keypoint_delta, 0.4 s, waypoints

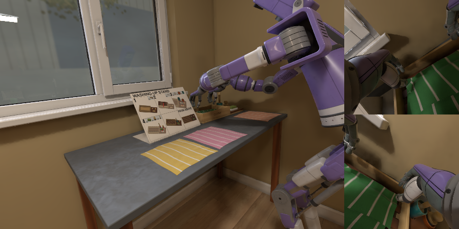R 315 217 1382, -11 98 15, -60 -18 78, 25, tips 15 27 125, 21 66 126, 4 67 126, -12 67 122. L 165 216 1267, -11 98 14, 60 18 -78, 24, tips 15 -28 124, 21 -66 125, 4 -67 125, -12 -67 122. Base. Camera 329, -2 21 98, 100 8 0

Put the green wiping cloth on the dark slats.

R501495498497498503503500496t500500500i500500500m500500500r500500500 L502495498500501499500501499t500500500i500500500m500499500r499500500 B500500500
